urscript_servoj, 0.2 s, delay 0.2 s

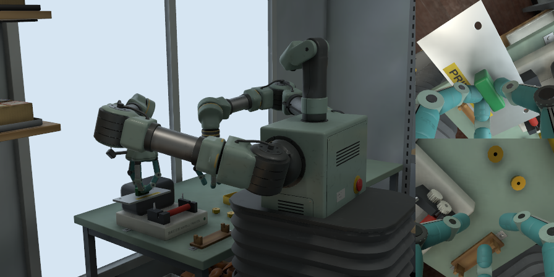R joints 106 37 -103 108 -110 100 26, 473 -171 140, 0 -1 -100, -98 -20 0, 37, tips 0 -27 146, 23 13 146, -23 13 146. L joints 107 26 -99 93 -109 105 26, 521 111 183, 2 0 -100, 99 -11 2, 10, tips 0 19 146, 6 -7 142, -7 -7 142. Torso joints 305. Base. Camera -576 1279 658, 58 -79 -20, -81 -59 -3
servoj([1.8522, 0.6510, -1.8063, 1.8904, -1.9258, 1.7446, 0.4604]) # right
rq_move(188) # right
set_thumb([0.000, -0.027, 0.146]) # right
set_index([0.023, 0.013, 0.146]) # right
set_middle([-0.023, 0.013, 0.146]) # right
servoj([1.8705, 0.4602, -1.7357, 1.6207, -1.9002, 1.8352, 0.4471]) # left
rq_move(237) # left
set_thumb([0.000, 0.019, 0.146]) # left
set_index([0.006, -0.007, 0.142]) # left
set_middle([-0.007, -0.007, 0.142]) # left
set_torso([0.305])
set_base([0.000, 0.000, 0.0000])

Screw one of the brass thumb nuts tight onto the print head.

servoj([1.7740, 0.8472, -1.8942, 2.0179, -2.0093, 1.6261, 0.2284]) # right
set_thumb([0.000, -0.028, 0.147]) # right
set_middle([-0.022, 0.013, 0.146]) # right
servoj([1.8026, 0.1402, -1.7031, 1.3878, -1.9207, 1.7903, 0.5628]) # left
rq_move(255) # left
set_thumb([0.000, 0.004, 0.139]) # left
set_index([-0.002, 0.001, 0.137]) # left
set_middle([0.001, 0.001, 0.136]) # left
